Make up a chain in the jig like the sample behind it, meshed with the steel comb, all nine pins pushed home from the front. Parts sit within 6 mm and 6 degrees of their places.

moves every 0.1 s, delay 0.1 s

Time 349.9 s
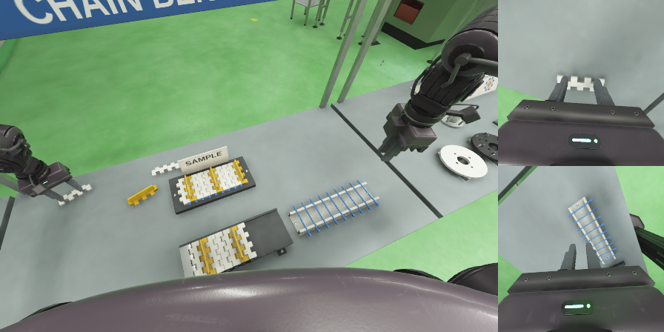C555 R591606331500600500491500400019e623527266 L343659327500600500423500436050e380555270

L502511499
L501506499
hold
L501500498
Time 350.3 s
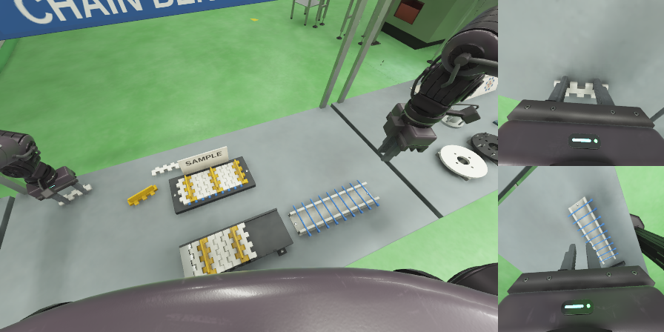C555 R591606331500600500491500400019e623527266 L343665328500600500423500436050e382559272

L501499498500500500484
hold
hold
hold
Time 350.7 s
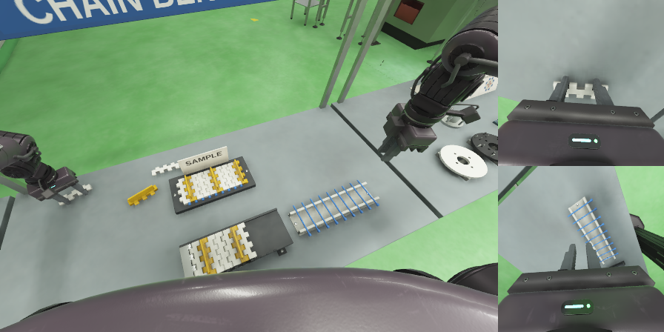C555 R591606331500600500491500400019e623527266 L343665327500600500423500436044e382559272

hold
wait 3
L504497498500499500500
L509494497500498500500
L522488494500495500500
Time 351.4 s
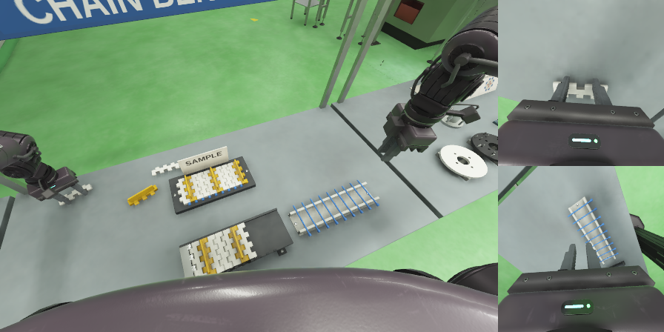C555 R592606331500600500491500400019e623527266 L344665327500600500423500436044e382559272

L535483491500493500500
L546480488500491501500
L553480487500489500500
L556481488499488500500
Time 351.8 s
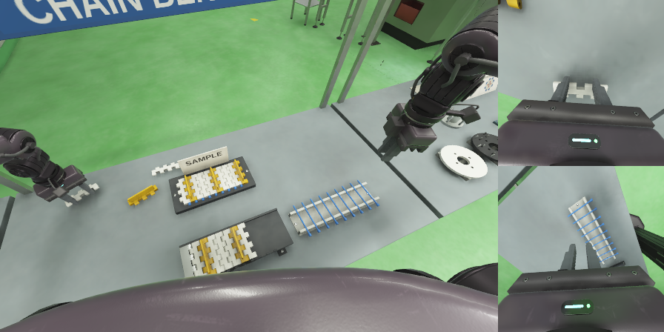C555 R592606331501600500491500400019e623527266 L358658324499600500431499428044e375552261

L556482488499488500500
L556481488499489499500
L556481486499489499500
L556482486499488500500
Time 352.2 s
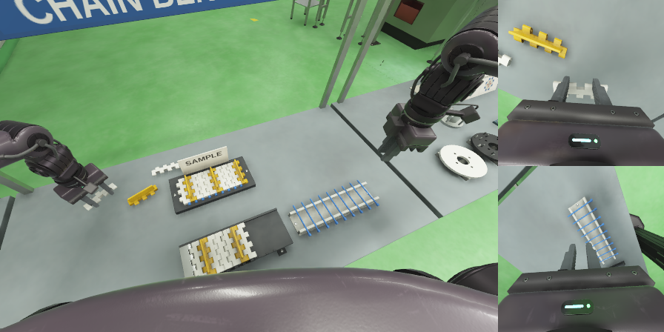C555 R591606331500600499491500400019e623527266 L382650319499600500445499417044e372550253

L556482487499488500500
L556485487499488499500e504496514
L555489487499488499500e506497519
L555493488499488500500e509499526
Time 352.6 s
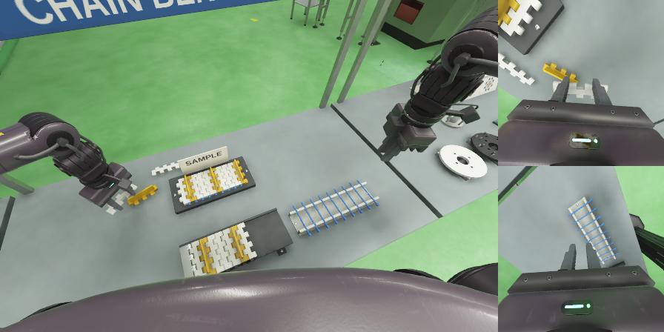C555 R591606332500600500491500400019e622527266 L406643314499600498461498408044e372549255

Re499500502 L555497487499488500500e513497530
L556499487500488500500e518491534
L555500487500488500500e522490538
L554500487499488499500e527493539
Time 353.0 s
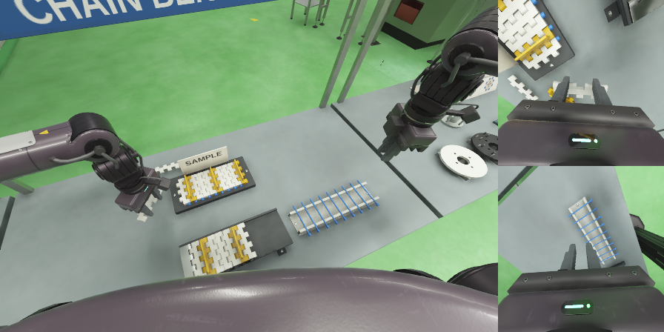C555 R591606331500600500491500400019e623527266 L431640309499600498478498402044e378547267

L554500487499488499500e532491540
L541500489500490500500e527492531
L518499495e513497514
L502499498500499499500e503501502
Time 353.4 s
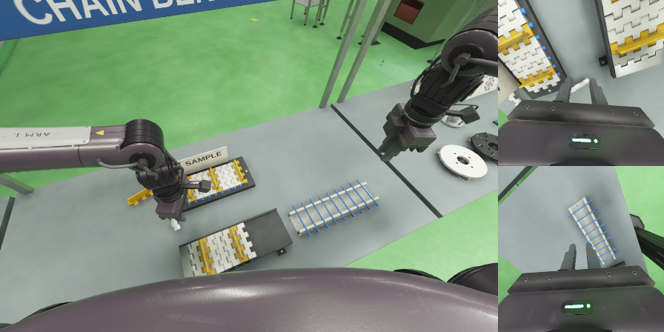C555 R591607331500600500491500400019e622527266 L453641303499600497495497400034e390543283

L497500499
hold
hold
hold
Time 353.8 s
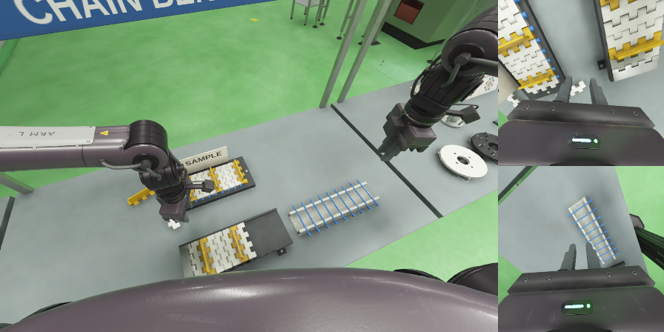C555 R591606331500600500491500400019e623527266 L454641303500600497496497400034e390543284

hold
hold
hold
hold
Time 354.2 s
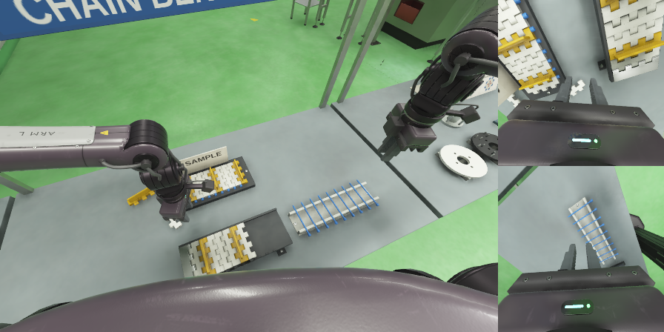C555 R591606331500600500491500400019e622527266 L454641303500600497496497400034e390543284

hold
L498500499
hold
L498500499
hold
